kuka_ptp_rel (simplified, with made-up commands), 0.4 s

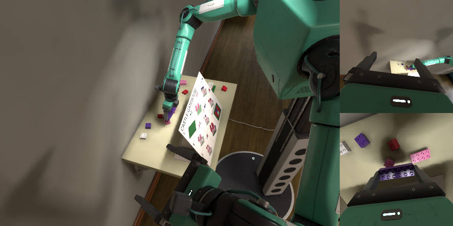R joints 59 40 -108 91 51 -55 -81, 508 -245 77, 11 -6 -99, -49 -87 -1, 95. L joints 19 42 29 114 -87 88 -7, 537 421 635, 65 -68 -34, -61 -73 30, 110. Torso joints 916. Base. Camera 491 637 1065, 1 -66 -75, -99 7 -8

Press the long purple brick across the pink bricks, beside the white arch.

R: PTP_REL {A1 -0.46, A2 12.30, A3 -1.39, A4 6.99, A5 -2.67, A6 4.15, A7 -4.20}
R: GRIP(83.7)
